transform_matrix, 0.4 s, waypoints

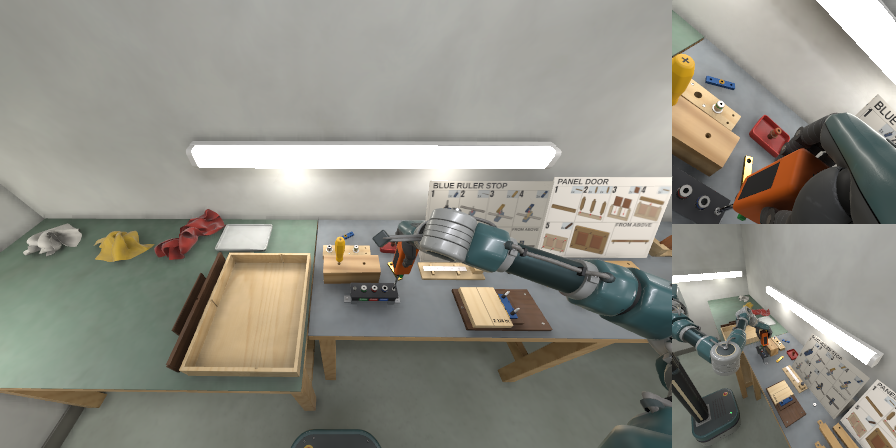R 489 -175 245, 2 -4 -100, 100 1 2, 36, tips 14 20 124, 21 71 125, 4 72 125, -13 69 122, -28 68 109. Base. Head 0 45. Camera 133 -4 713, 71 0 -71, 0 -100 0
matrix: -0.009 1.000 0.023 0.489 0.999 0.010 -0.039 -0.175 -0.039 0.022 -0.999 0.245; gripper: 0.036; thumb: 0.014 0.020 0.124; index: 0.021 0.071 0.125; middle: 0.004 0.072 0.125; ring: -0.013 0.069 0.122; little: -0.028 0.068 0.109
base: 0.000 0.000 0.000
head: 0.001 0.787

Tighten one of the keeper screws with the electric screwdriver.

matrix: -0.009 1.000 0.019 0.488 0.999 0.010 -0.038 -0.175 -0.039 0.019 -0.999 0.240; gripper: 0.021; thumb: 0.017 0.056 0.113; index: 0.020 0.052 0.120; middle: 0.004 0.061 0.122; ring: -0.012 0.064 0.120
